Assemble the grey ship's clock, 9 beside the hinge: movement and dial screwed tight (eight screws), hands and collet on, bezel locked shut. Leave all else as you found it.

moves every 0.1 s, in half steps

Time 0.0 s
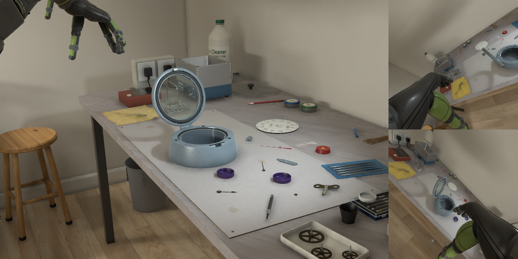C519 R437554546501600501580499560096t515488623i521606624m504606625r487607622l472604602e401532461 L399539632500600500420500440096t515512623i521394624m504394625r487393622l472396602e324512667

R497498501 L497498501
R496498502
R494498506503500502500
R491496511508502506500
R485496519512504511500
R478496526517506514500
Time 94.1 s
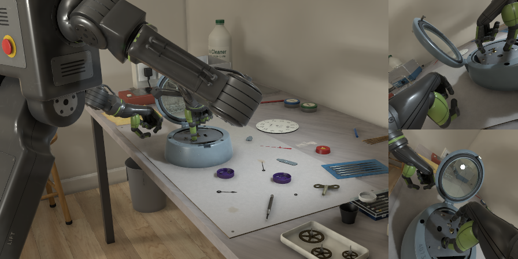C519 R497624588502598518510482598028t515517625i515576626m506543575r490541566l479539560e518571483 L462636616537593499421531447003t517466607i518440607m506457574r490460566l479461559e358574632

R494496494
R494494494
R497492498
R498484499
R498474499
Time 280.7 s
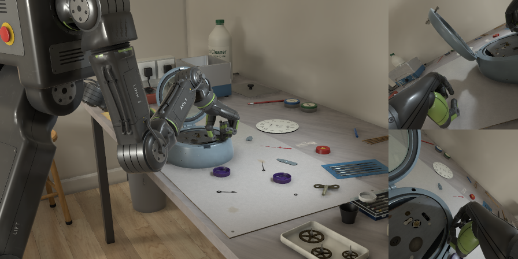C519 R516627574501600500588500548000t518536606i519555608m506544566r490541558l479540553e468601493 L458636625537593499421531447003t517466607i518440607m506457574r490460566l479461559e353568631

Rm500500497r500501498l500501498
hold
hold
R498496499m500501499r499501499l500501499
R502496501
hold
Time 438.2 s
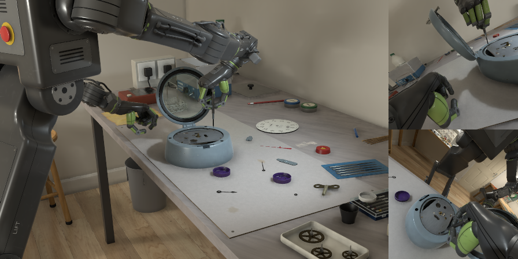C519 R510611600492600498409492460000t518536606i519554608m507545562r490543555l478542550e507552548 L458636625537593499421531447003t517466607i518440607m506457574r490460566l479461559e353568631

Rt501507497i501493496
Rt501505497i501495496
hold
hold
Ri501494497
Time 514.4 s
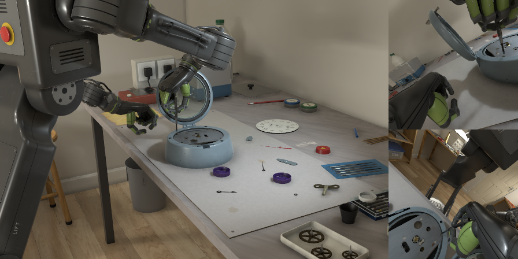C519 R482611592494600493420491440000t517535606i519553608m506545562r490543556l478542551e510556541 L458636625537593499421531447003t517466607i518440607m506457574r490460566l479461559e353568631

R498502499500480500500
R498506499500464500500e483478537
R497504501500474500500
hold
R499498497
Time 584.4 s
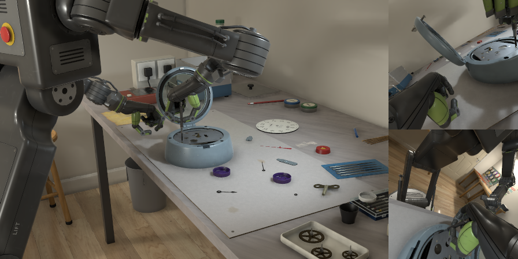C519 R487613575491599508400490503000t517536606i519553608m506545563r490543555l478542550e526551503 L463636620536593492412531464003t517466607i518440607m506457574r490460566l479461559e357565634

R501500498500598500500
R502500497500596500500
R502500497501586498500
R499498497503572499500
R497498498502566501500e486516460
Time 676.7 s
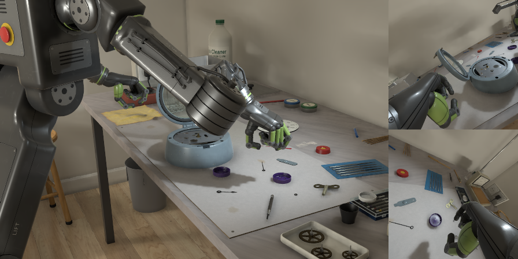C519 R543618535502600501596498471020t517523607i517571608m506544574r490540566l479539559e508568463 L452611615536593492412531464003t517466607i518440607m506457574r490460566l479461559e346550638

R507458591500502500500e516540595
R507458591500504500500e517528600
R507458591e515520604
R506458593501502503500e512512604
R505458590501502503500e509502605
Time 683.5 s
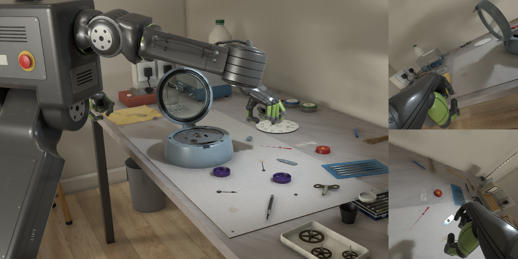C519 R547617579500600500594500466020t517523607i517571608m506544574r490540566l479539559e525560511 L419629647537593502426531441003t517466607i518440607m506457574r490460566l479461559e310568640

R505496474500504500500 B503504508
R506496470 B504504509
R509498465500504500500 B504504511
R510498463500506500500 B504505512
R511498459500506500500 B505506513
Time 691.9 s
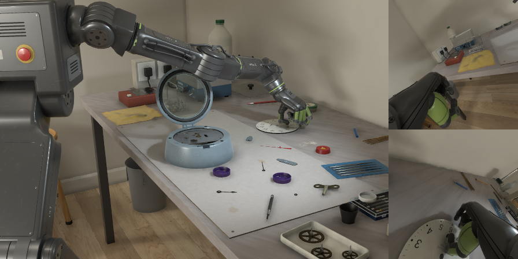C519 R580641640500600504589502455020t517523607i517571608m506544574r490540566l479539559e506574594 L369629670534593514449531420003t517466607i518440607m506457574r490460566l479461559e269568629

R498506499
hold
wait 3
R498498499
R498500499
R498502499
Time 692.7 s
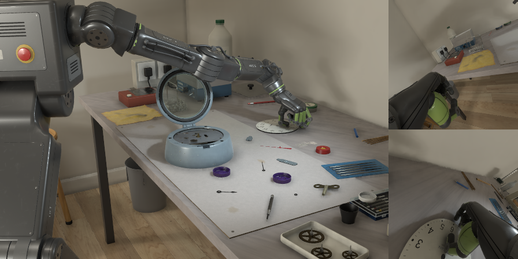C519 R580642640500600504589502455020t517523607i517571608m506544574r490540566l479539559e506575595 L369629670534593514449531420003t517466607i518440607m506457574r490460566l479461559e269568629

R498502496
R497502498
hold
R498502499
R498504499
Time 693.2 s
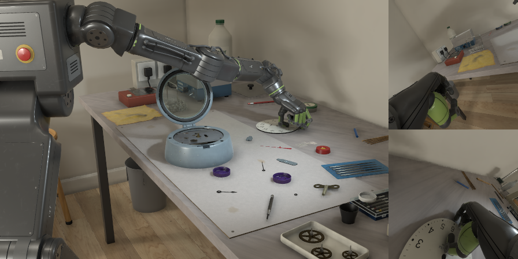C519 R580643640500600504589502455020t516523606i517571608m506544574r490540566l479539559e505575596 L369629670534593514449531420003t517466607i518440607m506457574r490460566l479461559e269568629

R498496499
hold
hold
hold
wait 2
Rt501505500i500495500
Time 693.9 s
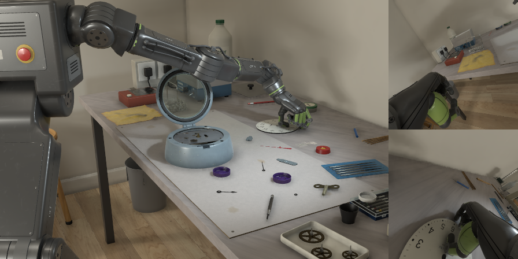C519 R580643640500600504589502455020t516523606i517571608m506544574r490540566l479539559e505575596 L369629670534593514449531420003t517466607i518440607m506457574r490460566l479461559e269568629

hold
Ri501495500
Rt500498499i500499499
Rt500501499i501496498m500500499r500500499l500500499
R497498498t500506498i501492497m500500497r500500497l500500497
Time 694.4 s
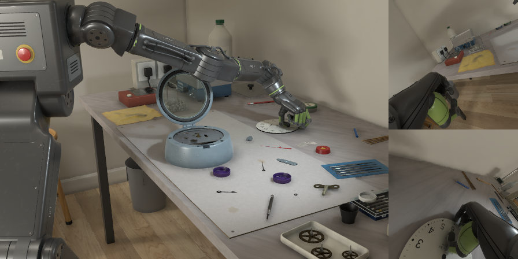C519 R580643640500600504589502455013t517527606i518565607m506544573r490540565l479539559e505575596 L369629670534593514449531420003t517466607i518440607m506457574r490460566l479461559e269568629

Rt501510497i502490496l501500497
R498498499t501507498i501494498m500500497r500500497
R499498497t501506499i501496499m500500497r500500497l501501498
R498500499t500496503i499506504m500499503r500500502l500500502
R498500499t499495503r500501504l500499504
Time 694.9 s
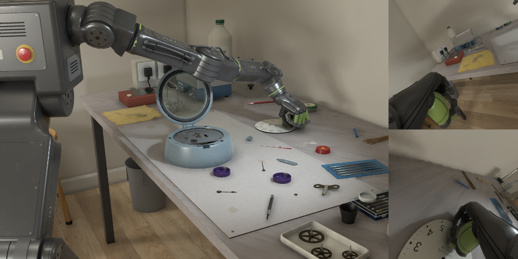C519 R580643640500600504589502455002t518534605i519559606m507543572r490540563l479539557e505575596 L369629670534593514449531420003t517466607i518440607m506457574r490460566l479461559e269568629

R497502498t499494502i498507503m500500504
Rt499496501i498505502r500500502
R497502498t499496502i498505503
Ri500502501
Rt500497502i500499500
Ri500499499
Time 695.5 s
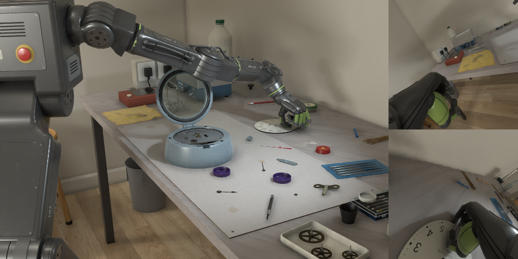C519 R580643640500600504589502455009t517530606i518564608m507543574r490540566l479539560e505575596 L369629670534593514449531420003t517466607i518440607m506457574r490460566l479461559e269568629

Ri500499499
hold
R498496499
Rt501499502
R498496499
hold
Rt500500501
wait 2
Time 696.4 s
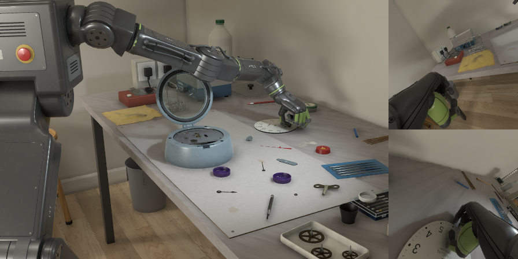C519 R580643640500600504589502455009t518530607i518564608m507543574r490540566l479539560e505575596 L369629670534593514449531420003t517466607i518440607m506457574r490460566l479461559e269568629

R492496502t499491502i499507500
R486494503t499490502
R489494502t499490501
Rt500495499
Rt500500498
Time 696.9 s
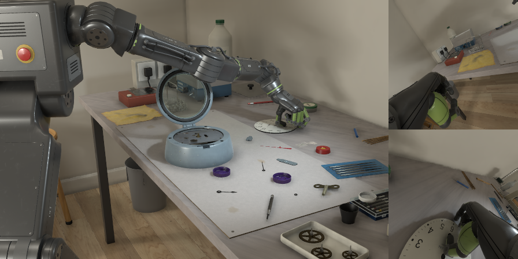C519 R578642641500600504589502455023t517519608i517571608m507543574r490540566l479539560e506575594 L369629670534593514449531420003t517466607i518440607m506457574r490460566l479461559e269568629

Rt500503498
R498498499t500503499
R498500499
hold
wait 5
R497500498
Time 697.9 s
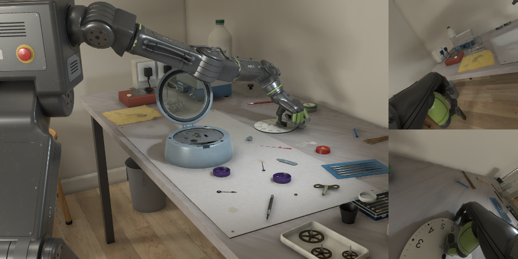C519 R578643641500600504589502455020t517522606i517571608m507543574r490540566l479539560e506575594 L369629670534593514449531420003t517466607i518440607m506457574r490460566l479461559e269568629

R496502499
R496502502
R497504501
hold
hold
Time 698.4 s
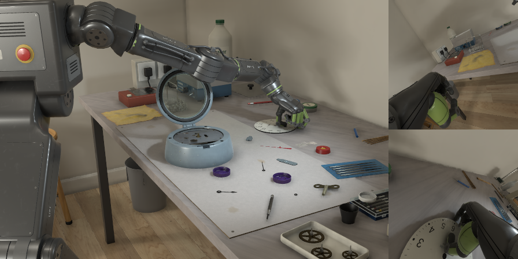C519 R578643641499600504589502455019t516523606i517571608m507543574r490540566l479539560e505576595 L369629670534593514449531420003t517466607i518440607m506457574r490460566l479461559e269568629

hold
hold
Rt501500502
hold
Rt501499502
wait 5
Rt501504500i501495500
Rt501505500
Ri501495500
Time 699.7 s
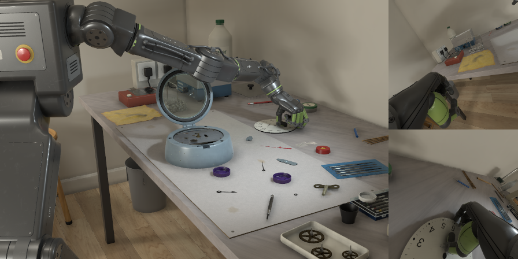C519 R578643641499600504589502455014t517526606i518567608m507543574r490540566l479539560e505576595 L369629670534593514449531420003t517466607i518440607m506457574r490460566l479461559e269568629

Ri500499500
Rt500498501
Rt500501499i500495498m500500499r500500499l500501499
Rt500505499i501492497m500500497r500500497l500500497
Rt500504499i501494498
Rt500506499i501492497m500500497r500500497l501500497
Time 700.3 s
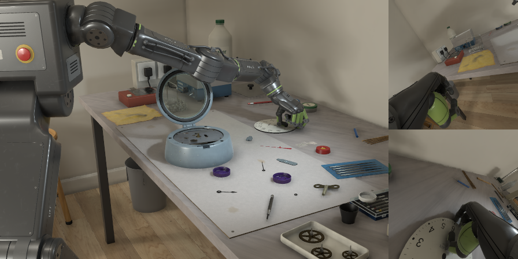C519 R578643641500600504589502455014t517527606i517566608m507543571r491540564l479539557e505576595 L369629670534593514449531420003t517466607i518440607m506457574r490460566l479461559e269568629

Rt500506498m500500497r500500497
Rt501507498i502490496m500500497l501501498
Rm500500497r499500497l500501498
Rt500508497i502489495m500500497l500500498
hold
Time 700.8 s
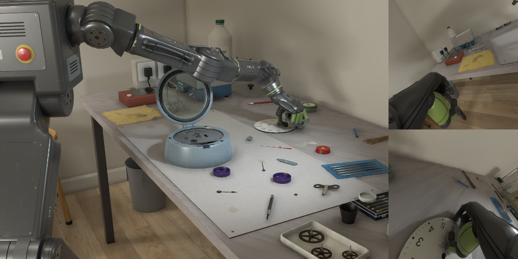C519 R578643641500600504589502455013t518527606i518566608m507543566r490540559l479540554e505576595 L369629670534593514449531420003t517466607i518440607m506457574r490460566l479461559e269568629

Rt500509497i502488495m500501498r500501498l500501498
hold
Rm500501498r500501498
hold
Rm500501498r500501499l500501499
R496502499
R496498499
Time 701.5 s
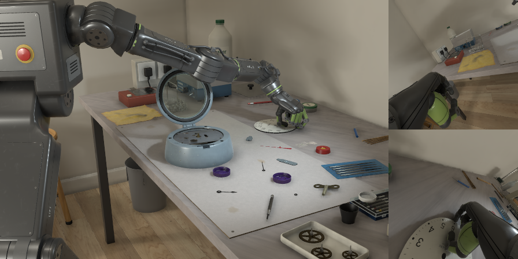C519 R578643641500600504589502455014t518527606i518566608m507545563r490542557l478542551e505576595 L369629670534593514449531420003t517466607i518440607m506457574r490460566l479461559e269568629

R497492498r500501499
R498488499
R498484499
R498482499
R499486497
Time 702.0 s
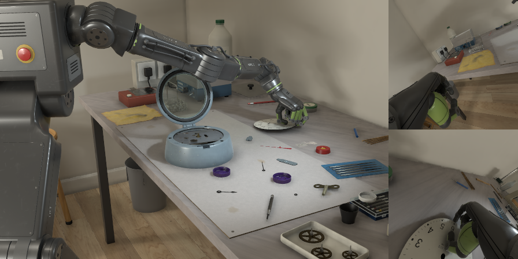C519 R578641641500600504589502455014t518526607i518566608m507545563r490543556l478542551e506575593 L369629670534593514449531420003t517466607i518440607m506457574r490460566l479461559e269568629

hold
R497496498t500510495
hold
hold
R502460508500480500500
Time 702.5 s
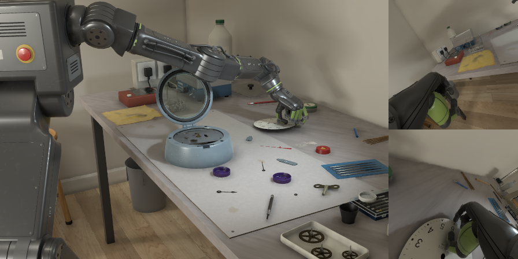C519 R578640642499600504590502457014t518526607i518566608m507545563r490543556l478542551e506575593 L369629670534593514449531420003t517466607i518440607m506457574r490460566l479461559e269568629

R505424518500460500500
R505412518500454500500
R500422514502452501500
R492444504502452501500
R483466493502452501500e521422440
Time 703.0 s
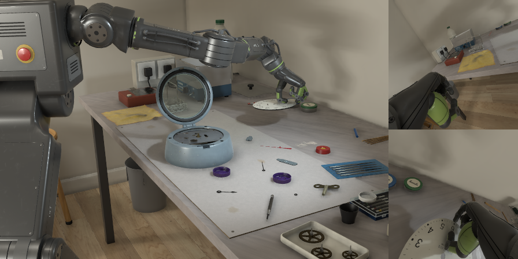C519 R578622645498600503600502500014t518526607i518566608m507545563r490543556l478542551e513562580 L369629670534593514449531420003t517466607i518440607m506457574r490460566l479461559e269568629

R474482485500452500500e521382454
R468490483500452500500e512358479
R466496479502452501500e501370503
R466496479501454503500e491396511
R466498475501454503500e491432503
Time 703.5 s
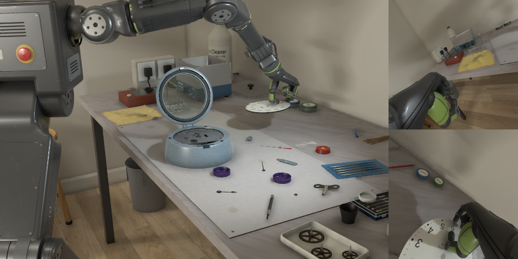C519 R569621641497600502590502544014t518526607i518566608m507545563r490543556l478542551e515531576 L369630670534593514449531420003t517466607i518440607m506457574r490460566l479461559e269568629

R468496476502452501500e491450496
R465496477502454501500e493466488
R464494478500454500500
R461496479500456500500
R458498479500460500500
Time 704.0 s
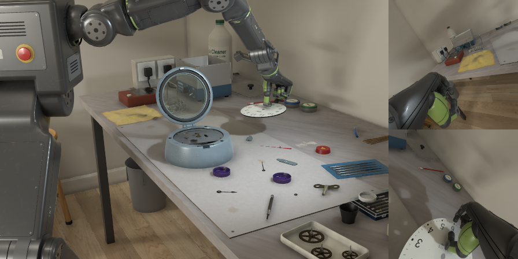C519 R560620635497600501564501577014t517526607i518566608m507545563r490543556l478542551e513523570 L369629670534593514449531420003t517466607i518440607m506457574r490460566l479461559e269568629

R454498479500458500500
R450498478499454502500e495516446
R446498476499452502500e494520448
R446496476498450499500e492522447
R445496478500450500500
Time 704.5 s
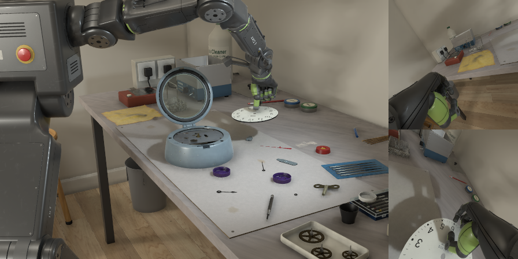C519 R547620628497600499526502597014t517526607i518566608m507545563r490543556l478542551e512527555 L369629670534593514449531420003t517466607i518440607m506457574r490460566l479461559e269568629

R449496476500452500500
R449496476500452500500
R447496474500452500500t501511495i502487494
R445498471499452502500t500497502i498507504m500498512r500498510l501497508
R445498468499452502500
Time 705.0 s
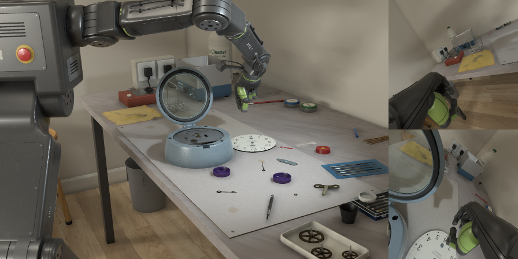C519 R532621620497600497481502598002t518534604i518559606m507543569r490541561l479539556e509532545 L369629670534593514449531420003t517466607i518440607m506457574r490460566l479461559e269568629

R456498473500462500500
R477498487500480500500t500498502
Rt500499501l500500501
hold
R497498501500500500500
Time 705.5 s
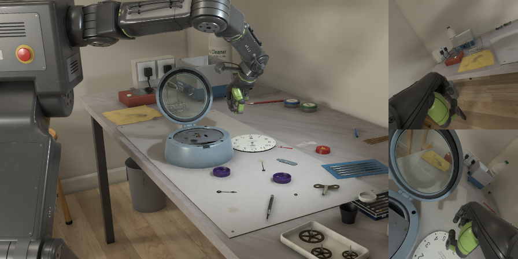C519 R528621618498600497468502595008t518531606i518564608m507543574r490541566l479539560e508532543 L369629670534593514449531420003t517466607i518440607m506457574r490460566l479461559e269568629

hold
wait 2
R500498500
Rt500498500i500502500
R512514503500510500500t499492501i499507500
R530536506500526500500
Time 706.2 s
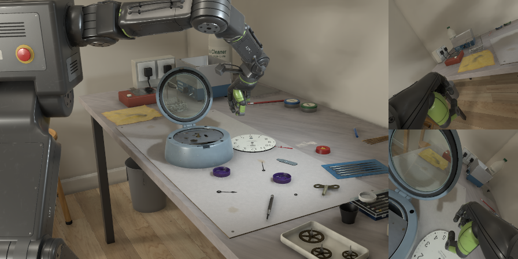C519 R530623618497600497473502596015t517526607i517568608m507543574r490541566l479539560e509533543 L369629670534593514449531420003t517466607i518440607m506457574r490460566l479461559e269568629

R542550506500534500500t499495500
R545554508498534499500e512532522
R539550507498530499500
R528546504501524498500
R516538501501516498500
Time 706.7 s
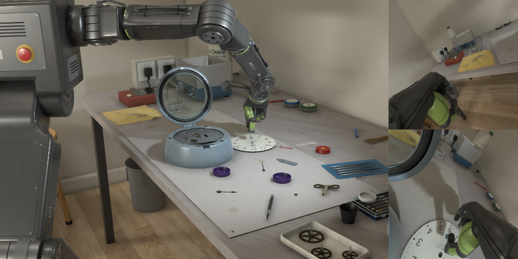C519 R540637620496600498500502600019t516523607i517571608m507543574r490541566l479539560e512540550 L369629670534593514449531420003t517466607i518440607m506457574r490460566l479461559e269568629

R506528502
R500514500
hold
R498498499
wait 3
R497498501
R496500502
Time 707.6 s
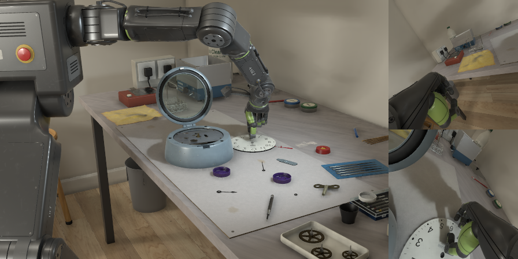C519 R541641620497600498502502600019t516523607i517571608m507543574r490541566l479539560e512542551 L369629670534593514449531420003t517466607i518440607m506457574r490460566l479461559e269568629

hold
hold
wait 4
R499500497
R499502497
R498502499
